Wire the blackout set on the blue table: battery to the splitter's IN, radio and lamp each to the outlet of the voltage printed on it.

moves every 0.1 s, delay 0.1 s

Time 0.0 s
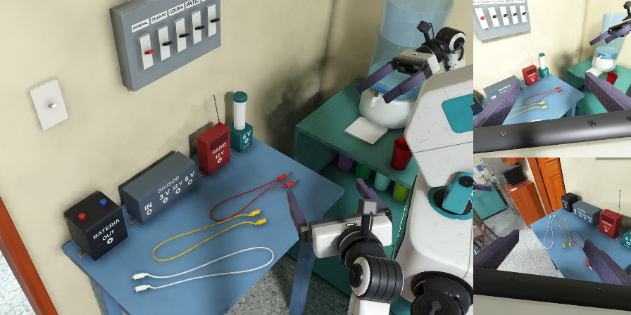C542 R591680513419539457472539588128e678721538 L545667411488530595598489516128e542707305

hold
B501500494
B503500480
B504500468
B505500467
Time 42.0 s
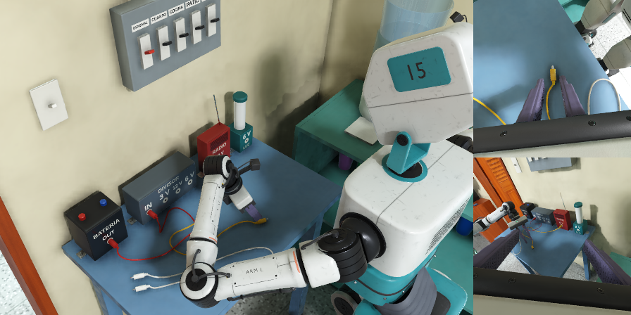C542 R611680542408539491508539592128e700721531 L516766478539590520545500411030e483727393

hold
L500500500
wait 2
L503507503500503500500
L506513505500506500500
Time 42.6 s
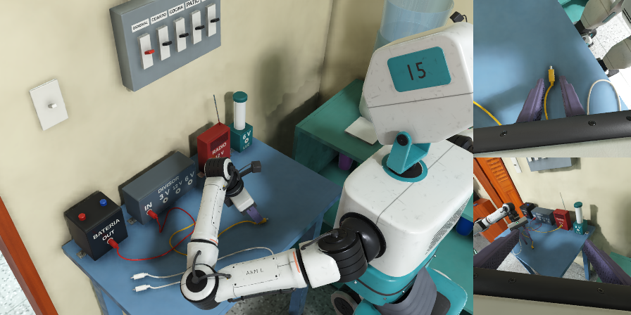C542 R611680542408539491508539592128e700721531 L517767479540590519544500410030e484727394

L507516505500506500500
L507515504500504500500
L507514503
L505511502
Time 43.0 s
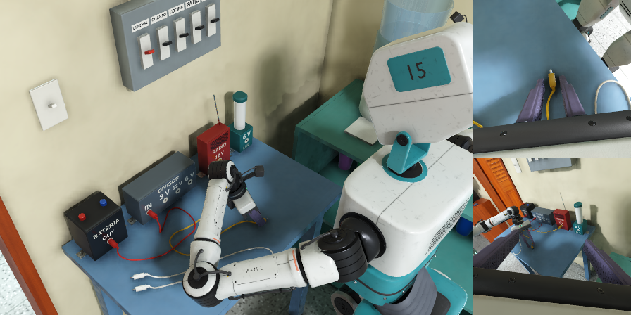C542 R611680542408539491508539592128e700721531 L520774481541590517538500408030e485731397

L503506501
hold
hold
L500500500500500500470
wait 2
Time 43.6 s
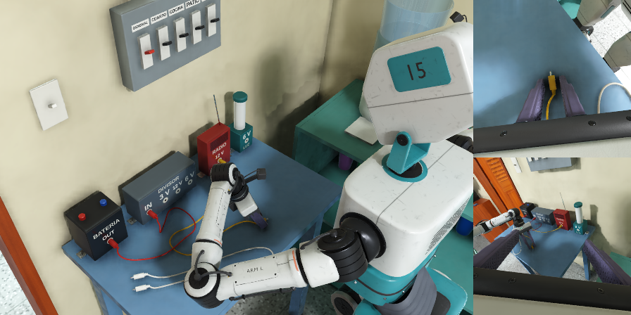C542 R611680542408539491508539592128e700721531 L521776481541590517538500408030e485731397

hold
hold
hold
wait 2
L497486501500499500500
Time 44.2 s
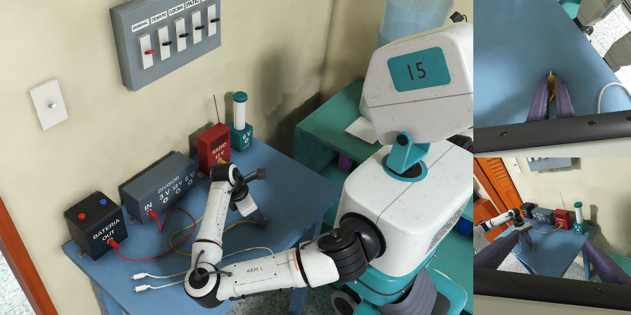C542 R611680542408539491508539592128e700721531 L521776481541590517538500408011e485731397

L492474502500496500500
L485473505500487500500
L479478507500477500500
L476484508500472500500
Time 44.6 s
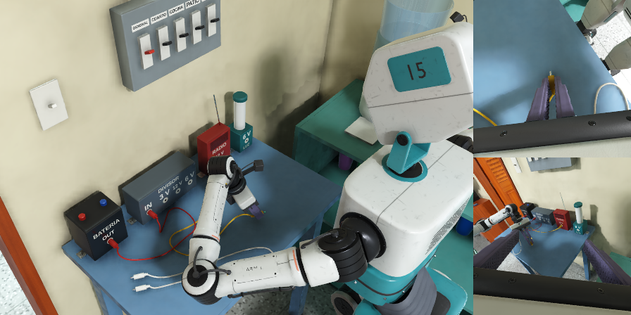C542 R611680542408539491508539592128e700721531 L516766482538590522551500414011e483727395

L474489509501470500500
L474492509501470500500
L474495508500470500500
L474496507500470500500
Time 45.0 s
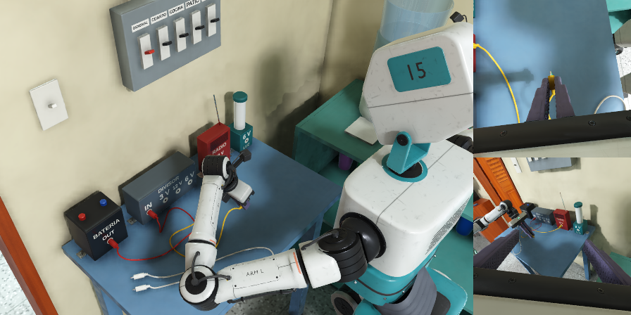C542 R611680542408539491508539592128e700721531 L504761486524590537584500446011e483724390

L474497506500470500500
L474498506500470500500
L474500506500470501500
L474501505500470501500
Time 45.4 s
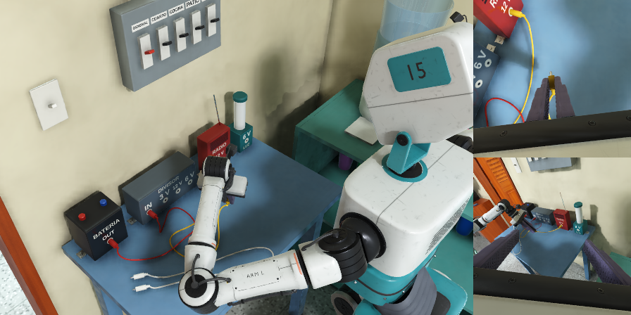C542 R611680542408539491508539592128e700721531 L492760489505590544599500490011e483723389

L474502505500470500500
L473504505500470500500
L473505505500470501500
L472505505500470501500
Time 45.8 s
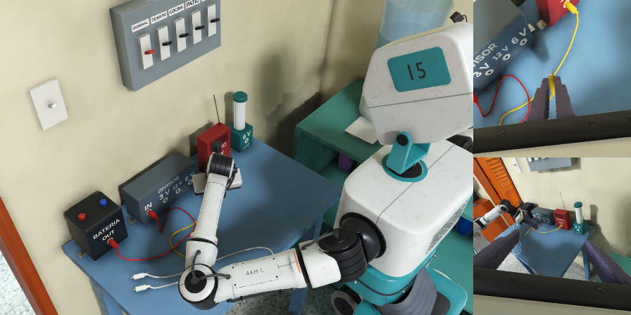C542 R611680542408539491508539592128e700721531 L481761491484590541594500535011e483725393

L472506505500471500500
L474507506500475500500
L476508508500479501500
L479508510500488501500
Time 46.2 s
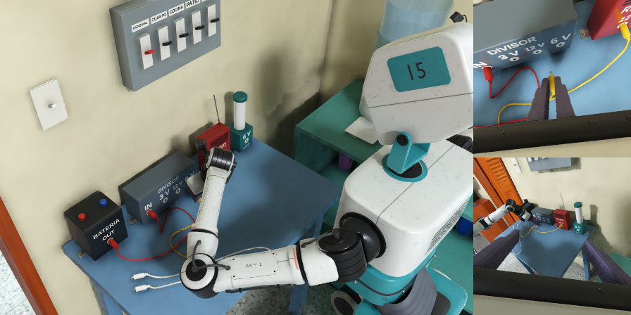C542 R611680542408539491508539592128e700721531 L469764494469590531571500570011e483726402

L483508510501496501500
L490505507
L497502502500500500500
hold
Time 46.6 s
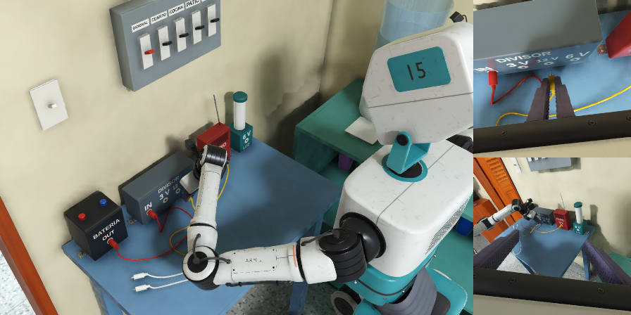C542 R611680542408539491508539592128e700721531 L462767497466589529566500575011e484727405

hold
L496499503
L492499505
L493499505
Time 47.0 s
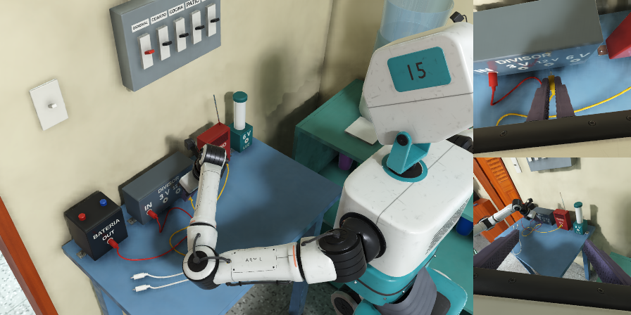C542 R611680542408539491508539592128e700721531 L461767498467590529566500575011e484726406

L494500505
L495500505501500501500
L495500505
L493499506501500501500
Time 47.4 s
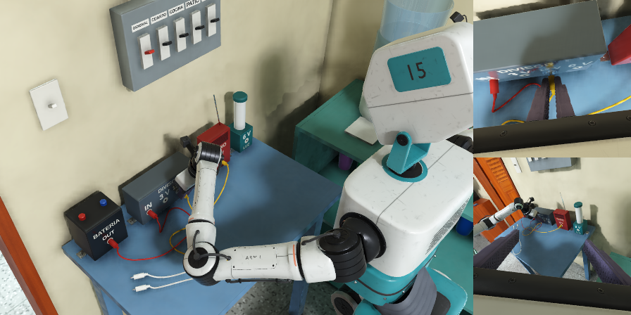C542 R611680542408539491508539592128e700721531 L459767500466590529566500575011e484726408

L492499507502500502500
L491499508
L491499508
L493499507
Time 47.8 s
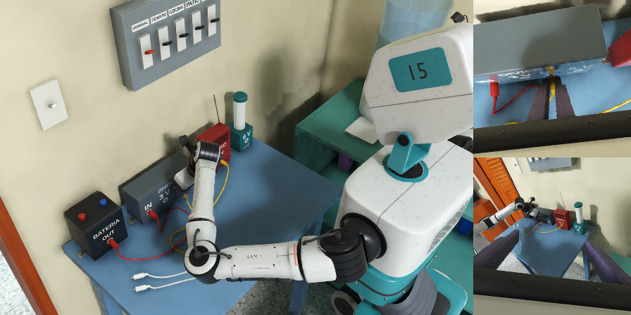C542 R611680541408539491508539592128e700721531 L458767501466590529566501575011e484726409

L494499505
L497499503
L499499501501500501500
L501498500500500500500
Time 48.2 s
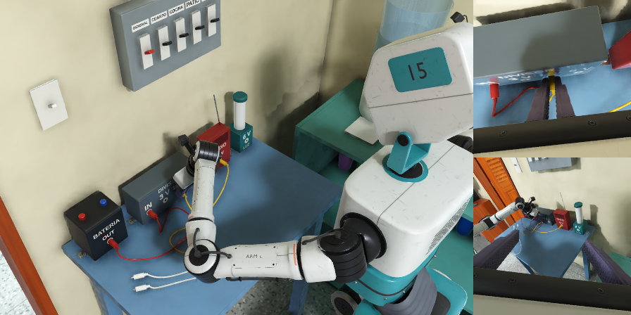C542 R611680542408539491508539592128e700721531 L458767501466589529566501575011e484726409

L502498499
hold
hold
L502498499500500499516
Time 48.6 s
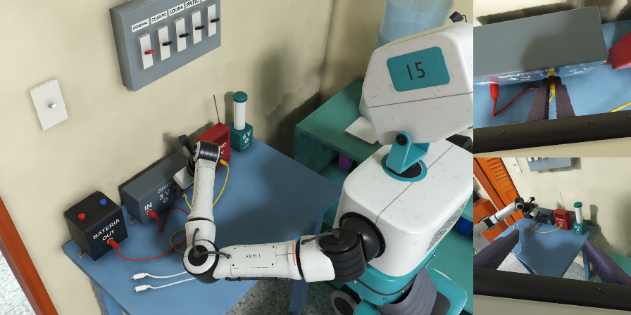C542 R611680542408539491508539592128e700721531 L458767501466589529566501576011e484726409

hold
hold
hold
hold
